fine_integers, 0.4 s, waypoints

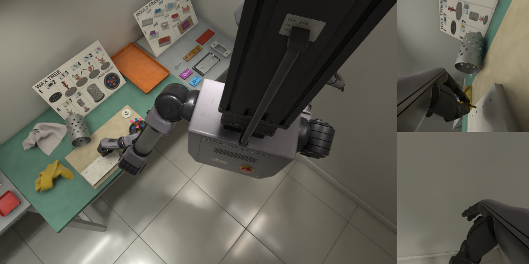R 584 -423 273, 6 -1 -100, 56 -83 4, 96, tips 15 -12 123, 26 105 124, 5 106 125, -16 106 122, -40 102 103. L -36 626 67, -63 38 -68, -19 -92 -34, 0, tips 13 -37 124, 21 -50 126, 5 -44 67, -12 -41 60, -27 -39 54. Base. Camera -347 65 1432, 39 7 -92, 27 -96 4
58398,-42328,27306,29757,9091,884,9600,1500,-1204,12307,2592,10542,12444,500,10633,12532,-1610,10618,12174,-3972,10202,10319,-3590,62583,6654,-25644,745,9745,0,1345,-3740,12448,2066,-5024,12556,500,-4352,6666,-1155,-4126,5962,-2736,-3861,5423,0,0,0

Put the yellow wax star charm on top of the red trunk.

58397,-42330,27307,29755,9098,887,9600,1499,-1201,12307,2592,10539,12445,500,10631,12533,-1610,10615,12175,-3972,10200,10320,832,59160,9663,-25049,2531,8979,0,1555,-4457,12210,1983,-4616,12413,500,-4353,6656,-1155,-4126,5864,-2735,-3861,5325,2,1,0
